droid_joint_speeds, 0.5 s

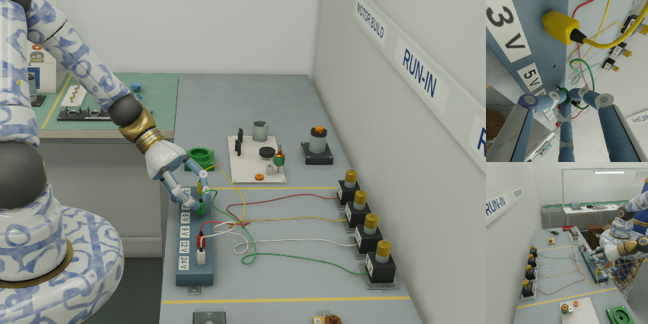R joints -92 44 -49 128 -31 38 132, 398 112 66, 46 -64 -61, 35 -50 79, 8, tips 0 -10 144, 12 5 145, -13 6 145. Torso joints 507. Base. Camera 137 -888 734, 30 82 -48, 95 -32 4

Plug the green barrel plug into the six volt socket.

[0.01, 0.03, 0.02, 0.00, 0.01, -0.02, 0.01, 1.00, 0.000, 0.000, 0.000, 0.000, 0.000, 0.000, 0.002, 0.001, -0.001, 0.000, 0.000, 0.000, 0.000]
